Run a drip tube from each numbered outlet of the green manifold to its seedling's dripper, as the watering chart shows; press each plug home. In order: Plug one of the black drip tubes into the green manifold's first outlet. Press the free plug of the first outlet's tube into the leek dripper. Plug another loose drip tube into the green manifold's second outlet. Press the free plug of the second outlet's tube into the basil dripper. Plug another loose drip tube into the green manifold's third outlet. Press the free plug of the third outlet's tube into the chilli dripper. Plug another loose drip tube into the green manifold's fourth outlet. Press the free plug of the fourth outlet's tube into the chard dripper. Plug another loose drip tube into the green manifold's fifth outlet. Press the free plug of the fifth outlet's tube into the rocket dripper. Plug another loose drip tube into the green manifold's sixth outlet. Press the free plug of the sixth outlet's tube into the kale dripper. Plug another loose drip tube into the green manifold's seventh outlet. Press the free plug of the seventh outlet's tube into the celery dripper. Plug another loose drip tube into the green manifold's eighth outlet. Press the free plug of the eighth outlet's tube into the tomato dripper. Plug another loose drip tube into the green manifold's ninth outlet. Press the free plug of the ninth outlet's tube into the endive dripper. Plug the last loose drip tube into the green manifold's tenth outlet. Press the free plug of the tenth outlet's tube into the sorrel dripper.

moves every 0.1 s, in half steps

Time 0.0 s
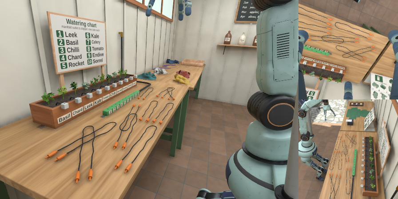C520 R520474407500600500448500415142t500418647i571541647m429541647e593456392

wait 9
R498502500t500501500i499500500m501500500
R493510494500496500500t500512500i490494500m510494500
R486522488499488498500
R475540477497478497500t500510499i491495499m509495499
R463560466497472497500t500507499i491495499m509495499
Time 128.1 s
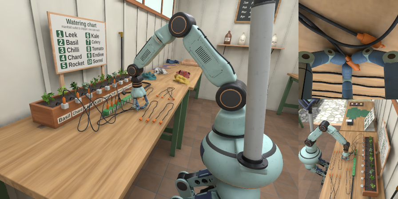C520 R492601486514599501554491584009t500488630i513507632m490503631e538480450

Rt500507496m512495492
hold
Rm512498493
hold
Rt500505498i486492492
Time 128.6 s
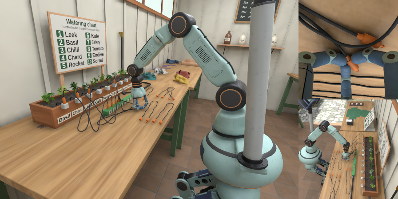C520 R492601486514599501554491584007t500489630i513507632m491500631e538480450

R500492500500500500500
R500480500497500503500
R500452502494502509500
R497424503488504515500
R489406510479504526500
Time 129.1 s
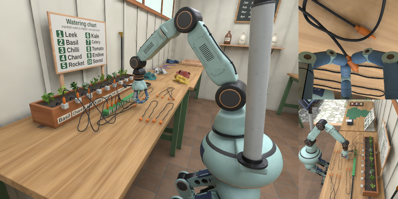C520 R491588486506600494555502583007t500490630i513508633m491500631e544475449

R481394518468504535500
R471402526458500545500
R462426529454496552500t500506497i486491490m512498492
R455448532454494560500
R453468531457494565500
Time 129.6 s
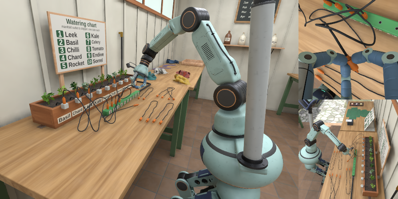C520 R481567492462582458539555573007t500490631i513508633m491500631e553473456

R453484531462496569500
R452496533468498570500
R451512531471502573500
R449530528473508574500
R455554524478512562500t500506496i485491490m513498492
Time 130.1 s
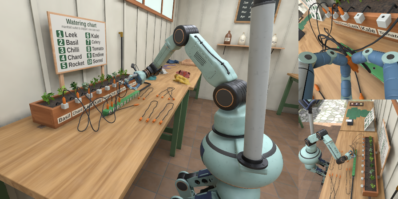C520 R467568500424530443493584554006t500490631i512508633m491500631e548489476

R461576517484512547500
R471570507489508528500
R485550502493504513500
R494526499
R498512500
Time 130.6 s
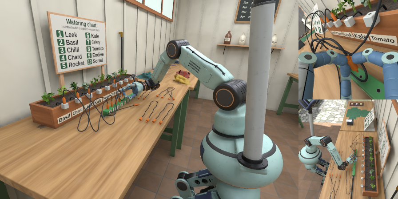C520 R461580501418512445480585549006t500490631i512508633m491500632e542507485

hold
hold
hold
R502506500498500500500
R502510500
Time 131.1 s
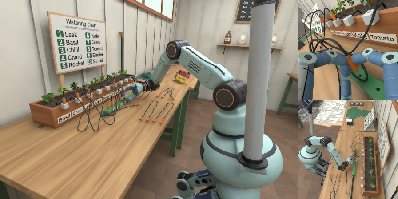C520 R462581501417512445480585548006t500490631i512508633m491500632e542508485

R501512502498502500500
R502512500496502499500
R500512500
R499510498
R497510495
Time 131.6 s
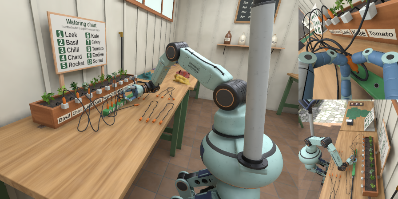C520 R462584501417511445481586547006t500490631i512508633m491500632e542510486

R497508495
R499508498
R500506500
R500504500
hold
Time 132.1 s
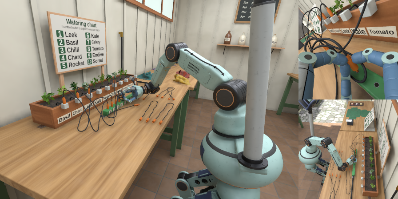C520 R461585501417511445481586547006t500490631i512508633m491499631e541511486

hold
R500506500
R500512502
R500518502
R500524500500500498500
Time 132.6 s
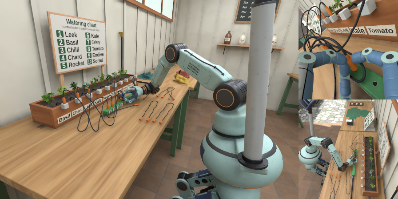C520 R461587501417511445480586547007t500488631i512506633m492497631e541512487

R500528500
R500532500
R500528500
Rt500510495m512502491
hold
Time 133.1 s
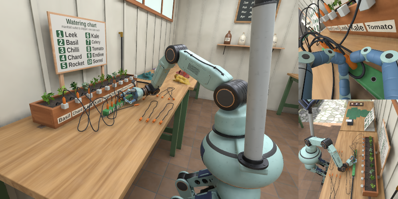C520 R462589501417512445481586547008t500487631i513504633m492495631e541514487

hold
R498512500t500509496i486495491m509500492
R498506500t500504498i492499495m502503496
R500500502t500497501i500503499m494508500
R501496504t500495502i503504500m491509502
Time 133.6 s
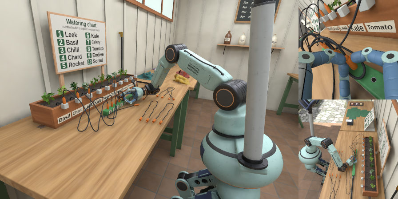C520 R462588501417512445481586547011t500486631i514507633m489497630e541513487

R504492507t500494502m490510502
R509488513i503503500m494515503
R516484517i501501500m496514502
R528480520t500501500m499512501
R543474525497502495500t500501500
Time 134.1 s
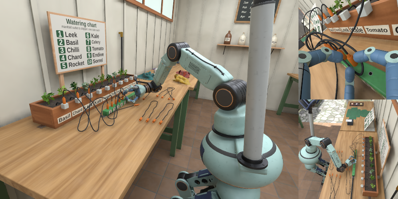C520 R467584505417512446482586547024t500482633i516509633m482515633e544510488

R556466531497504489500m501498500
R569448538497502481500m502494500
R567430536497496470500m502494500
R539426500499482456500
R505430456501470447500
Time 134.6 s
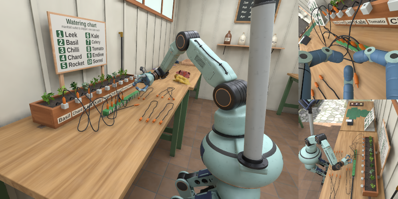C520 R481568510427533440504589545021t500482633i516509633m484510633e554495485

R481440421505466439500
R469450401507468438500
R465458392513472439500
R464462392519474443500
R462464389524476446500
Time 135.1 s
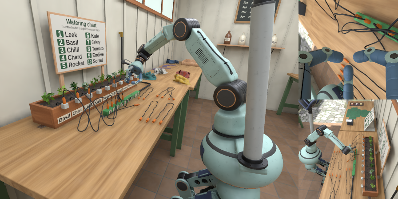C520 R474557482474570433536571560020t500482633i516509633m484510633e546482466

R462468389529480452500
R464470390533484459500
R465468386538488464500
R465470388543492470500
R463472385545492476500
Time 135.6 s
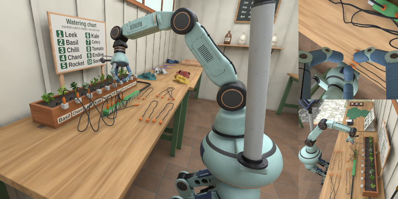C520 R465550452509592461547530583020t500482633i516509633m484510633e539477445

R465474388543496484500
R466474388544498489500
R468476397542500496500
R473480411537500501500
R483486438524500502500
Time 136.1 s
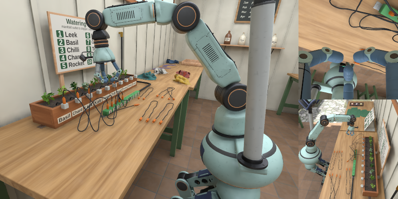C520 R457544426515599498546494588020t500482633i516509633m484510633e535475426

R489492462514500502500
R494498484
R499500496502500500500
hold
hold
hold
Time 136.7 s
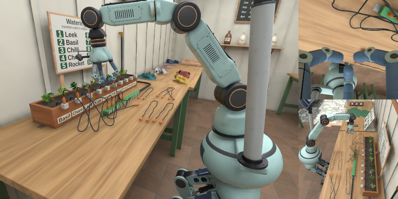C520 R456543423515599503547491588020t500482633i516509633m484510633e534476423

B500498500
B500495500
B500490500
B500486500
B500482500
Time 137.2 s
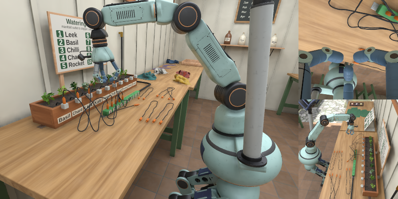C520 R458543427515599503547491588020t500482633i516509633m484510633e536476427

B500479500
B501476500
R500500500 B501473501
B501469501
B501467500
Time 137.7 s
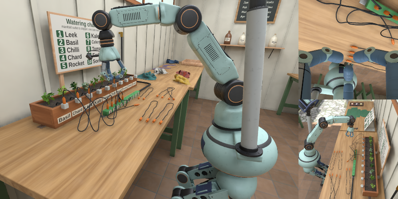C520 R462543439515599503547491588020t500482633i516509633m484510633e541476439

B501465500
B500464501
B500463501
B501462500
B501462500
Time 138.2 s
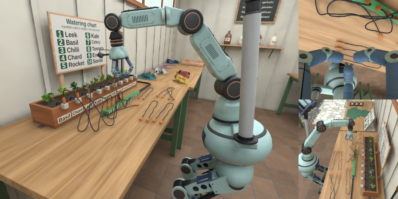C520 R470543458515599502546491588020t500482633i516509633m484510633e548476458

B501462501
B501462501
B501463500
B501465500
B501467501
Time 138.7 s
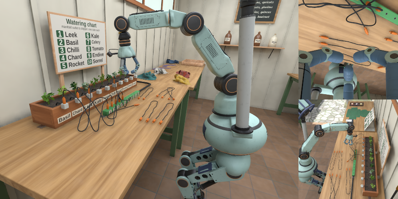C520 R476543477515599502546491588020t500482633i516509633m484510633e555476477

B500469501
B500471500
B500474500
B501478500
B501481500
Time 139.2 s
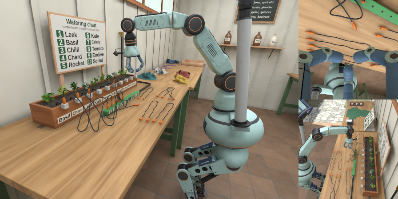C520 R482543490515599502546491588020t500482633i516509633m484510633e560476491

B501485500
B500489500
B500492500
hold
hold
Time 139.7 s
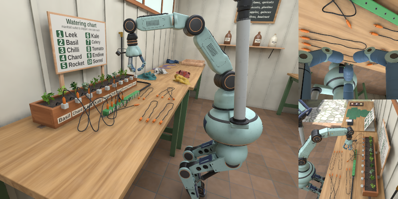C520 R484543496515599502546491588020t500482633i516509633m484510633e562476496

hold
hold
hold
R500512500t500496500i503502500m497501500
R500528500500500498500t500495500m496502500
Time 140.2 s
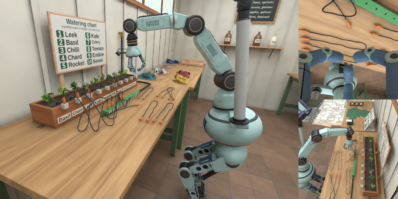C520 R483544495515599502546491588022t500481633i517509633m484510633e561476496

R500552502501500496500i503502500
R500574502500500494500
R500594502
R498604501501500496500
R500608502
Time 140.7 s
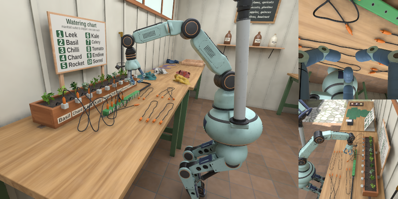C520 R483565496519598503546488588029t500477633i519511633m480511633e556481496

R500608502500500502500
R500600502499500506500
R501582502500500506500
R502558500500500506500
R500534500500498506500
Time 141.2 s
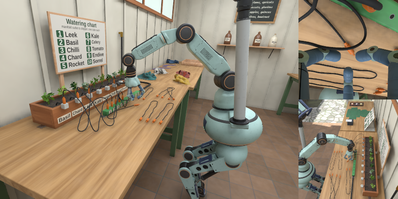C520 R483589496517599503546490588029t500477633i519511633m480512633e551487497

R500516500
R500504500500500502500
hold
hold
R504518499
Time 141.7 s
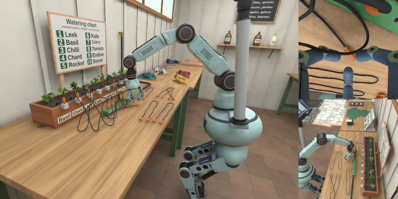C520 R483591496515599503546491588029t500477633i519511633m480512633e551487497

R507536498
R507544498500502500500
R507542498
R504526499
hold
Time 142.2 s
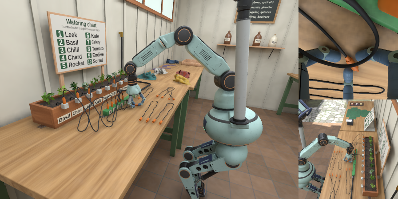C520 R485600496515599503547491588029t500478632i519511632m480512633e548489497

hold
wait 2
Rt500505501i496498500m505497499
Rm505497500
Ri496498500
Rt500503501i496497500m504498500
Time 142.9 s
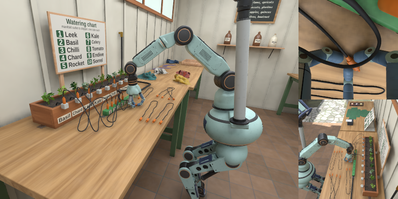C520 R485600496514599502547491588020t500483632i516509632m484509633e549489497

Ri496497500m505497500
Rt500503501i496497500
Rt500503500i501501500m500500499
Rt500501500m499501499
Rt500502498i494497497m507497496
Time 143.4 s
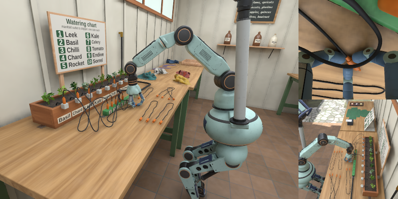C520 R485600496514599503547491588015t500486632i514508633m486507633e549489497

Rt500505496i489494493m512494493
Rt500508495i486492491m515492491
hold
hold
Ri486492492
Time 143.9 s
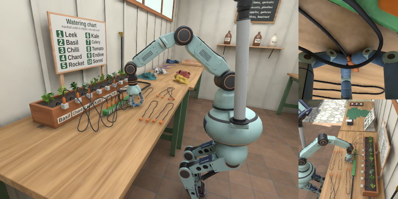C520 R485601496514599503547491588007t500490629i513507631m490501631e548490497

Rt500505498
R500500500
R500490500498500501500t500505497i486492491m512498492
R500472502495500503500
R501444504492500508500
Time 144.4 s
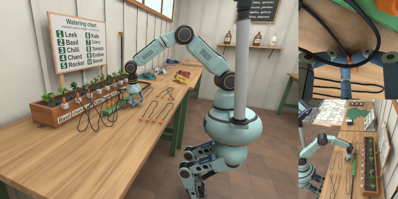C520 R485598496513599501547493588007t500490630i512508632m490500631e550488497

R500418508487502511500
R498396516482502514500
R496386524477502519500
R493386535472502522500
R488390547469500525500
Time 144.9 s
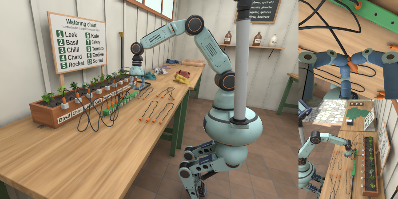C520 R483570501497598482547517586007t500490630i512508632m490500631e565474503

R480398561466500528500
R476408577463502534500
R473426592461502540500
R470442604462500546500
R466462611462500550500
